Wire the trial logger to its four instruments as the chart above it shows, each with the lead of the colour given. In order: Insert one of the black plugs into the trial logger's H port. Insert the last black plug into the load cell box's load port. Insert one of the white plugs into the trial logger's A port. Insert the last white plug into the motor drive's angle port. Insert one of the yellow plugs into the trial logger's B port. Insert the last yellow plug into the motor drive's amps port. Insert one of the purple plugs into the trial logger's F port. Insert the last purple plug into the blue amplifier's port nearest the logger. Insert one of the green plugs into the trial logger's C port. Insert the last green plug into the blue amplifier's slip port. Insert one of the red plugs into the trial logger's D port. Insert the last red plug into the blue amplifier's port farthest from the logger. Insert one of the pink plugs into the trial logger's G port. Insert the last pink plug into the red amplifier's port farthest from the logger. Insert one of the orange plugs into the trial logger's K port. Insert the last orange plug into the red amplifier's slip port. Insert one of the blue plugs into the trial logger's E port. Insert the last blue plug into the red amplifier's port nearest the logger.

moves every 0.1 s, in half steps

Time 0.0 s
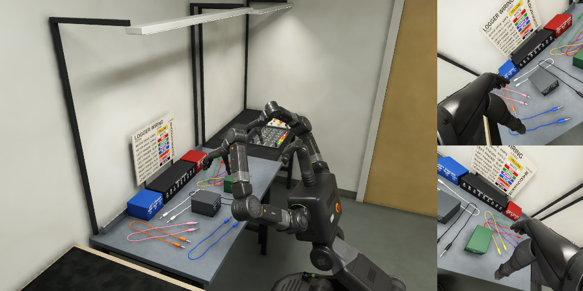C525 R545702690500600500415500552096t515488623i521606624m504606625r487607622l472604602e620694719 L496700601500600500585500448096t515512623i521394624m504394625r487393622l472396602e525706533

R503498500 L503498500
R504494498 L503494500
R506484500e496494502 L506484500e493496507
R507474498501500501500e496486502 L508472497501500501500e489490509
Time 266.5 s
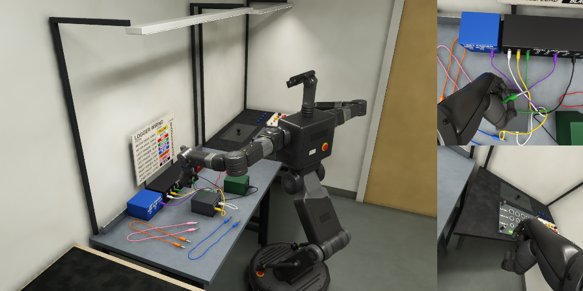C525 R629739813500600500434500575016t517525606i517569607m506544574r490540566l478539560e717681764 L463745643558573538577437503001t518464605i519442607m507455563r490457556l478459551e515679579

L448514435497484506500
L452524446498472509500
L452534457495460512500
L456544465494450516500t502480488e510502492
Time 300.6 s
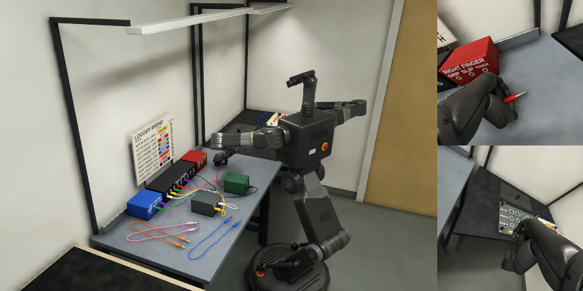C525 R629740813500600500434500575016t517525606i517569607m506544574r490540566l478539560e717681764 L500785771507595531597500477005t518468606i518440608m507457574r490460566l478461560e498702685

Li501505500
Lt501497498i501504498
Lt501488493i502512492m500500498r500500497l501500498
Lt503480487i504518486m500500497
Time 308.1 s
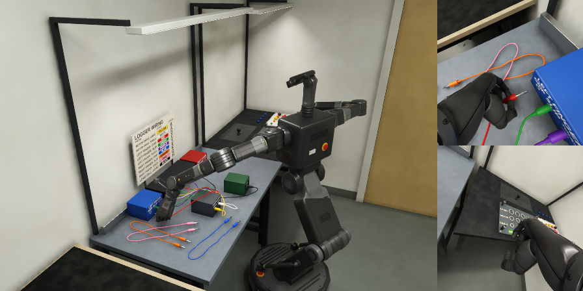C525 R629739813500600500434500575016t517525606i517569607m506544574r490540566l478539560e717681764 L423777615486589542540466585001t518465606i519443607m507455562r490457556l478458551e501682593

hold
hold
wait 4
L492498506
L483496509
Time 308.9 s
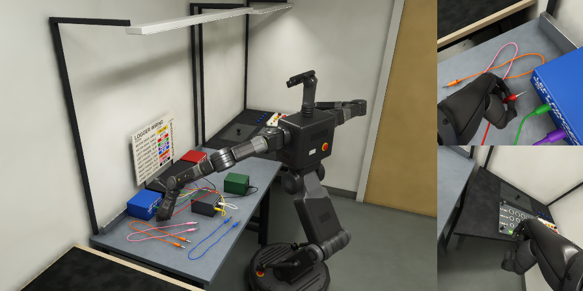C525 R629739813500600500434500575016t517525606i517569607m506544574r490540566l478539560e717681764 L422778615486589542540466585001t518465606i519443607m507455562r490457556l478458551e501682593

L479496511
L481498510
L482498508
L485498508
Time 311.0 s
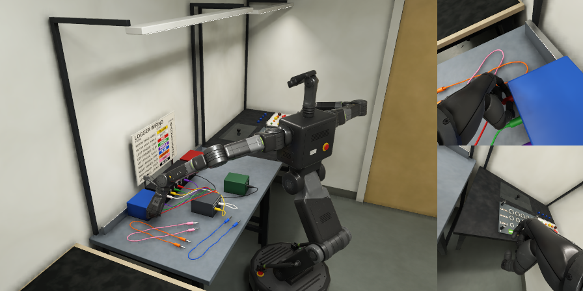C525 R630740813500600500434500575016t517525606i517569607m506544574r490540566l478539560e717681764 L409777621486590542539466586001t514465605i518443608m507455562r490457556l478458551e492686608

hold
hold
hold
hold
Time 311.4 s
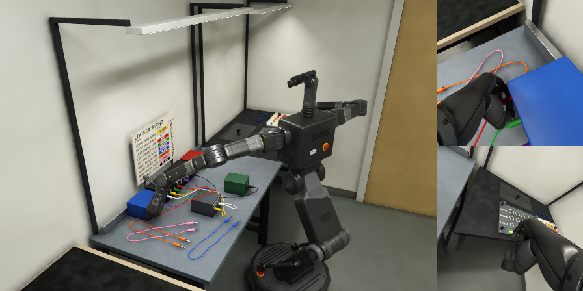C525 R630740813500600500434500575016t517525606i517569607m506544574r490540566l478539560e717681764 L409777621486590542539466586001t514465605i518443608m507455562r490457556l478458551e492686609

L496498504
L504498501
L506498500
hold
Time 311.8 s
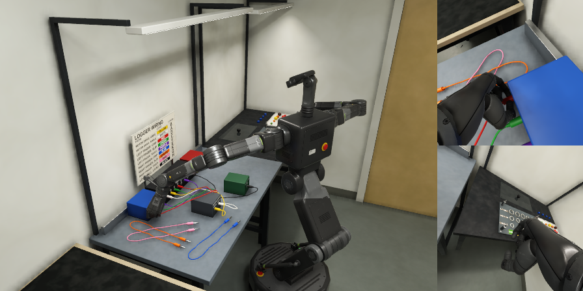C525 R629739813500600500434500575016t517525606i517569607m506544574r490540566l478539560e717681764 L409777621485589542539466585001t516465605i518443608m507455562r490457556l478458551e493685606

hold
hold
hold
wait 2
L503496500
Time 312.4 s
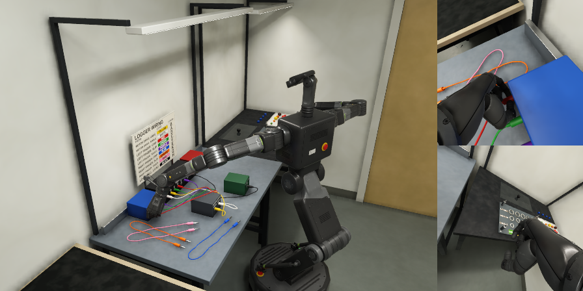C525 R629739813500600500434500575016t517525606i517569607m506544574r490540566l478539560e717681764 L410777621486589542540466585001t516465606i518443608m507455562r490457556l478458551e493685606

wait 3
Lt502486492i503514491
Lt500498499i500503499
Lt500501500i500499500
Lt500502500i500499500
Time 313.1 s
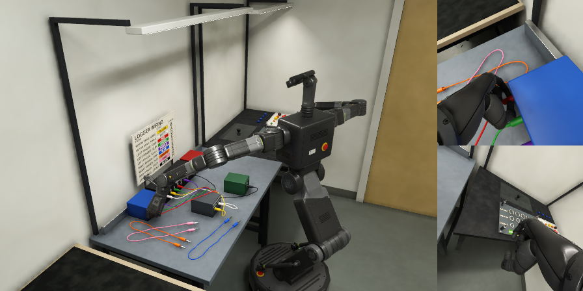C525 R629739813500600500434500575016t517525606i517569607m506544574r490540566l478539560e717681764 L410777621486589542540466585003t516466606i518442609m507455562r490457556l478458551e493685606

Lt500502500i500499500
Lt500503500i500498499
Lt500507501i499493499m500501503r500502502l500501502
Lt501507501m500502507r500501504
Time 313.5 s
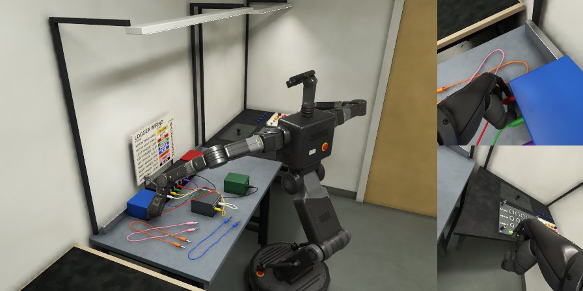C525 R629739813500600500434500575016t517525606i517569607m506544574r490540566l478539560e717681764 L410777621486589542540466585008t516470606i518439608m507455563r490457556l478458551e493685606

Lt501503500m500502507r500503504l501502505
Lt501499499i500499500m500501507r500501506l501501503
L501496501m500500505r500501503l501502504
L503488500r500500502l501502503
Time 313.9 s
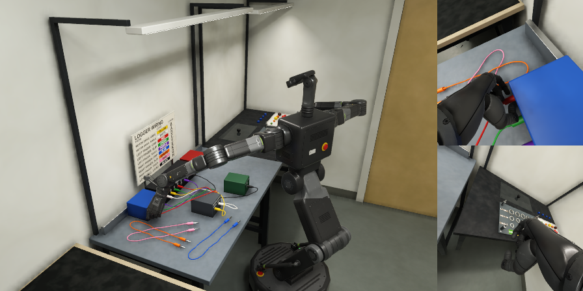C525 R629739813500600500434500575016t517525606i517569607m506544574r490540566l478539560e717681764 L410777621486589542540466585012t517473606i517434608m507457572r490460562l478460556e493685606

L503476500t500499500r500500502l501501503
L507460498m500500501
L510448498t500503500i500497500r500500502
L512436495r500500502l500499501
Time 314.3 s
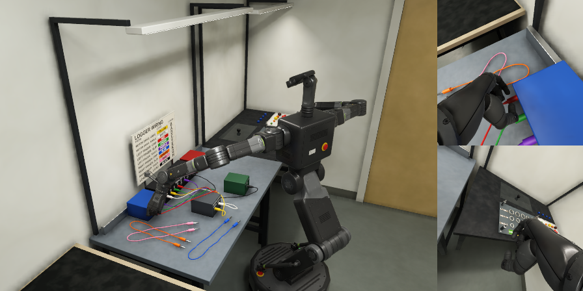C525 R629739813500600500434500575016t517525606i517569607m506544574r490540566l478539560e717681764 L411771620486589542540466585011t517472606i518434608m507457574r490460564l479461559e496683600

L514430496
L514436496
L511450497
L508464500
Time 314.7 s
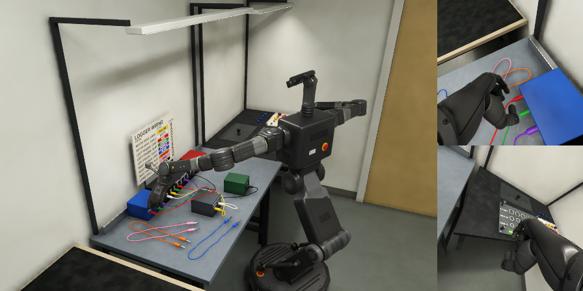C525 R629739813500600500434500575016t517525606i517569607m506544574r490540566l478539560e717681764 L414757619486589542540466585016t517475606i517431608m507457574r490460566l479461560e501682593

L506476500
hold
hold
hold
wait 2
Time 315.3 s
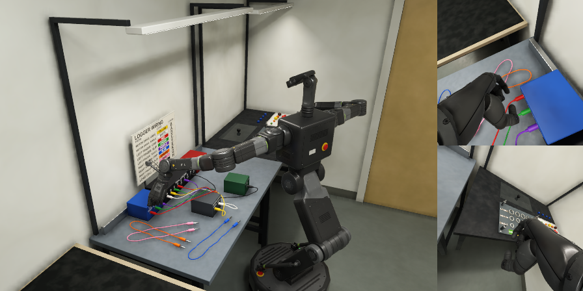C525 R629739813500600500434500575016t517525606i517569607m506544574r490540566l478539560e717681764 L414755618486589542540466585016t517475606i517431608m507457574r490460566l479461560e502682591

L499498504
hold
L499500504
hold
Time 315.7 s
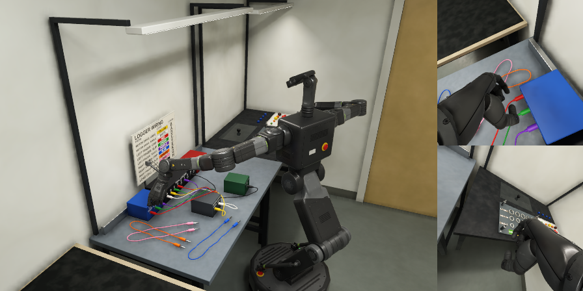C525 R629739813500600500434500575016t517525606i517569607m506544574r490540566l478539560e717681764 L414755619486589542540466585016t517475606i517431608m507457574r490460566l479461560e502682592

L500498503
hold
B500500503
B500500515
B499501532
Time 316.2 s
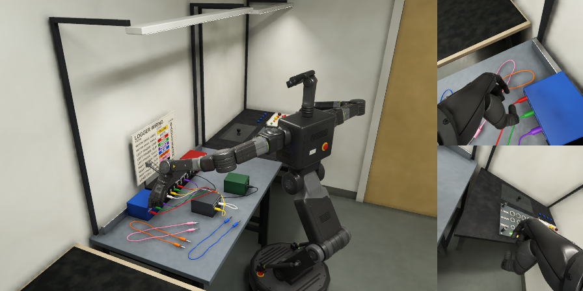C525 R627739813500600500433500574016t517525606i517569607m506544574r490540566l478539560e716681766 L415755616485589542538466586016t517475606i517431608m507457574r490460566l479461560e503682590

B498501549
B498501558
B498501560
B498501556
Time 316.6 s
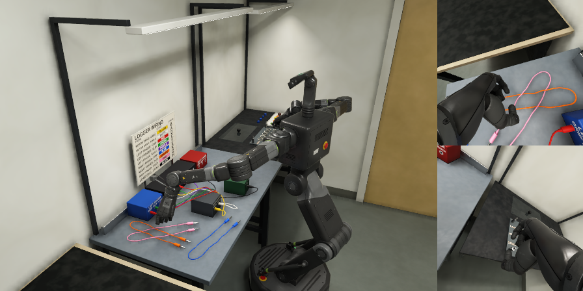C525 R602739812500600500420500560016t517525606i517569607m506544574r490540566l478539560e700681780 L430755579478589539522466591016t517475606i517431608m507457574r490460566l479461560e519682573

B498501544
B499501527
hold
hold
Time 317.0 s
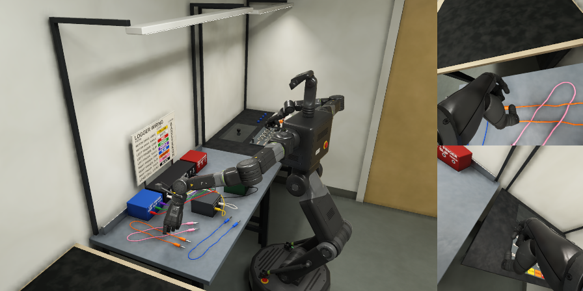C525 R592739811500600500416500555016t517525606i517569607m506544574r490540566l478539560e690681787 L437755567475589537516466593016t517475606i517431608m507457574r490460566l479461560e529682564

hold
hold
hold
L496500507500508500500
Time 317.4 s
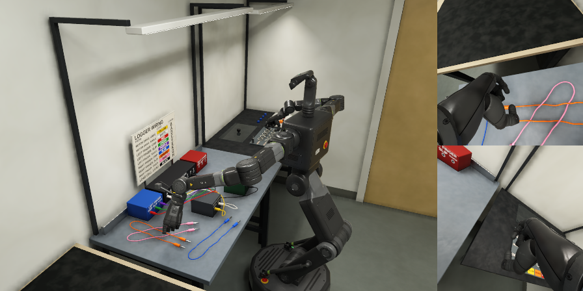C525 R593739811500600500416500555016t517525606i517569607m506544574r490540566l478539560e690681787 L436755567475589537516466593016t517475606i517431608m507457574r490460566l479461560e528682564

L491502513501516499500
L484504521500530497500
L479506529498542496500
L472510540500554494500
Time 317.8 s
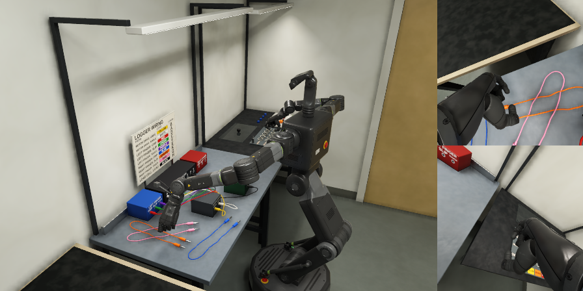C525 R593739811500600500416500555016t517525606i517569607m506544574r490540566l478539560e690681787 L434756571484590541533465588016t517475606i517431608m507457574r490460566l479461560e526682566

L468512544498562493500
L466512547498568493500
L467510546497568494500
L472510543496568496500
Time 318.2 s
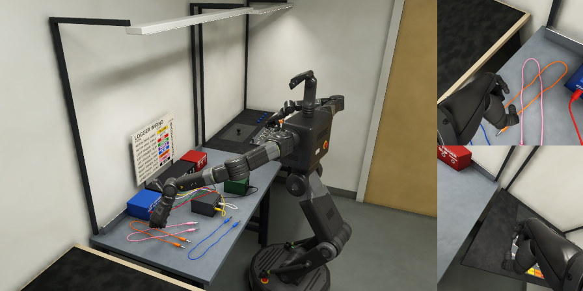C525 R592739811500600500416500555016t517525606i517569607m506544574r490540566l478539560e690681787 L428759581511590542570463561016t517475606i517431608m507457574r490460566l479461560e516683575

L482510538494566497500
L496510531494566500500
L506508527494568503500
L514506521495566506500
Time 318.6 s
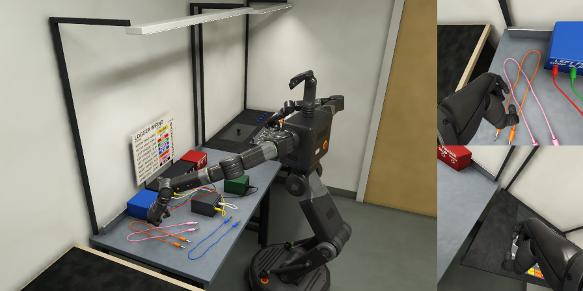C525 R592740811500600500416500555016t517525606i517569607m506544574r490540566l478539560e690681787 L427761586528592529591465523016t517475606i517431608m507457574r490460566l479461560e511685581

L518506519496566507500
L521506516498566509500
L522506517500566508500
L522506517500566508500
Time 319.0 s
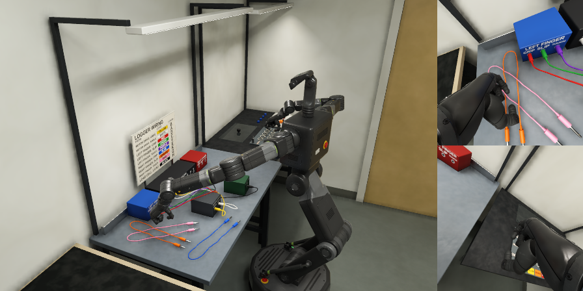C525 R592739811500600500416500555016t517525606i517569607m506544574r490540566l478539560e690681787 L432763589532594514594471480016t517475606i517431608m507457574r490460566l479461560e512687580

L525506517500566508500e496502502
L526508518502566510500e499500501
L529510515503564511500
L536514511506564511500
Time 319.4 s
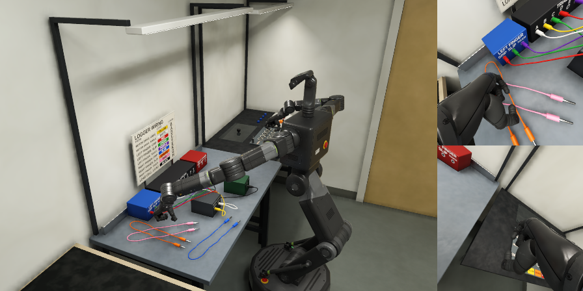C525 R592740811500600500416500555016t517525606i517569607m506544574r490540566l478539560e690681787 L437765592528596501577478440016t517475606i517431608m507457574r490460566l479461560e512687580

L543516509511564512500
L550520507515562513500
L554522506518560513500
L551522503518554510500
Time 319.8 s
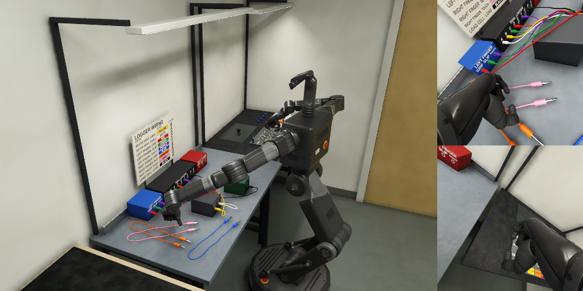C525 R592739811500600500416500555016t517525606i517569607m506544574r490540566l478539560e690681787 L447770593519598500545491411016t517475606i517431608m507457574r490460566l479461560e514689578

L544520502517548508500
L530514503513534504500
L520508505509522502500
L511502502
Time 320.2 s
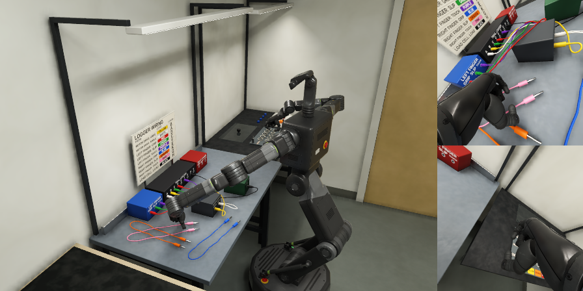C525 R592739811500600500416500555016t517525606i517569607m506544574r490540566l478539560e690681787 L452773593517599504525500403016t517475606i517431608m507457574r490460566l479461560e514691578

hold
L501498501500500500500
hold
hold
L506504503
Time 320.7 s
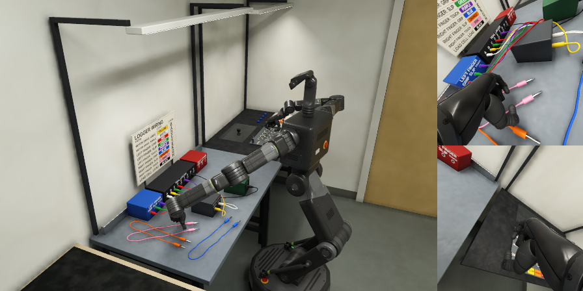C525 R592739811500600500416500555016t517525606i517569607m506544574r490540566l478539560e690681787 L453773593517599505525500403016t517475606i517431608m507457574r490460566l479461560e514691578

L510510504
L520520505500498500500
L527528506500496500500
L529534507499496499500
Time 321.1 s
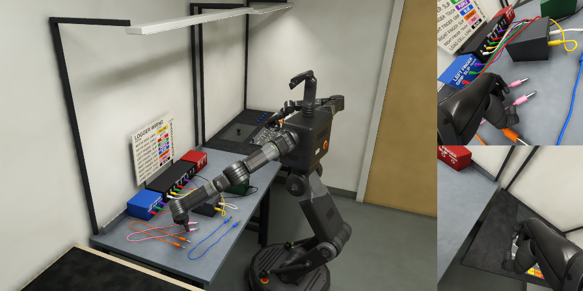C525 R592739811500600500416500555016t517525606i517569607m506544574r490540566l478539560e690681787 L456777594517598505526500403016t517475606i517431608m507457574r490460566l479461560e516691576

L522534506
L512530505500498500500
L504526504t500498500i500503500
L500520503i500503499
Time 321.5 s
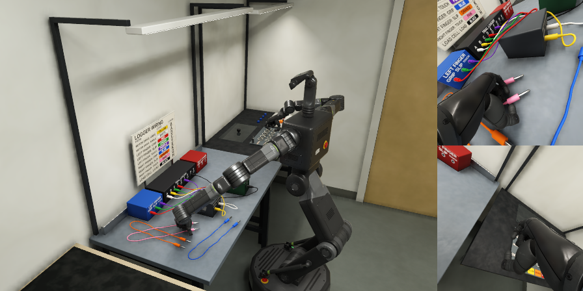C525 R593739811500600500416500555016t517525606i517569607m506544574r490540566l478539560e690681787 L459784595517598505528500404014t517474606i517433608m507457574r490460566l479461560e516693576

L500512503t500492498i501508497m500500498r500500498l500500498
Lt500499500i500501500m500499500r499500500l500501500
L500500500t501495499i501505499m500500499r500500499l500500499
Lt500502501i499497502m499500502r500500501l500500501
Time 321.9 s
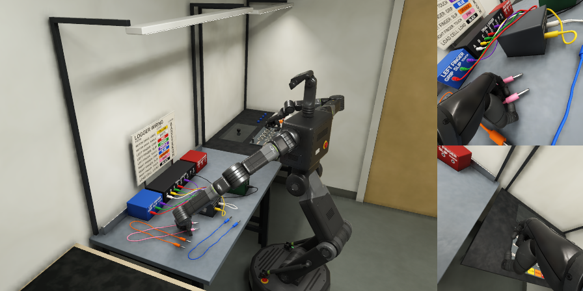C525 R593739811500600500416500555016t517525606i517569607m506544574r490540566l478539560e690681787 L459786595517598505528500404009t517470605i518437607m507456573r490460565l479461559e515694577

Lt500498501i500504501
Lt500498501m500500501
Lt500497500i501505500
Lt500496500i501505500
Lt500496500i501505500
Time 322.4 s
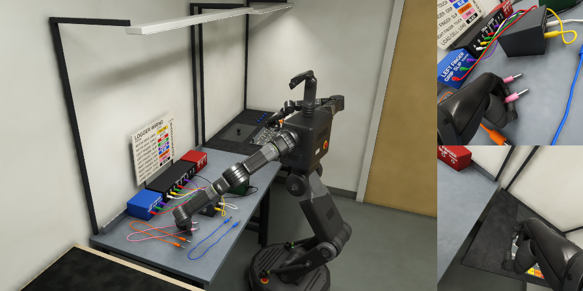C525 R593739811500600500416500555016t517525606i517569607m506544574r490540566l478539560e690681787 L459786595517598505527500404004t518468606i518441608m506457574r490460566l478461559e515694577

Lt500498498i500503498
Lt501489493i502511492m500500498r500500498l501500498
Lt503480487i504518486m500500497r500500497
Lt503478487i504519486m500500497l501500497
